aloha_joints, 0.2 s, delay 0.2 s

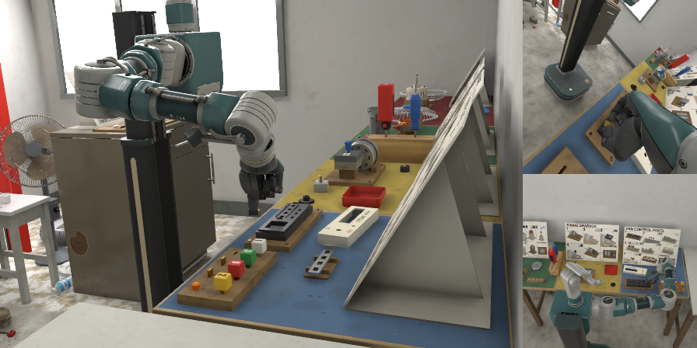R joints 73 76 -81 74 123 -95 -112, 426 -435 59, 0 1 -100, -31 95 1, 1, tips 18 34 106, 19 56 109, 7 44 65, -10 42 57, -22 42 52. Torso joints 631. Camera 824 -1332 383, -38 89 -24, 92 38 -6
[1.266, 1.331, -1.410, 1.286, 2.144, -1.665, -1.956, 0.01, 0.018, 0.034, 0.106, 0.019, 0.056, 0.109, 0.007, 0.044, 0.065, -0.010, 0.042, 0.057, -0.022, 0.042, 0.052, 0.631]

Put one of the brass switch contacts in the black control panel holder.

[1.311, 1.188, -1.429, 1.271, 1.960, -1.918, -2.336, 0.00, 0.018, 0.037, 0.104, 0.019, 0.052, 0.106, 0.007, 0.044, 0.065, -0.010, 0.043, 0.057, -0.021, 0.041, 0.052, 0.630]
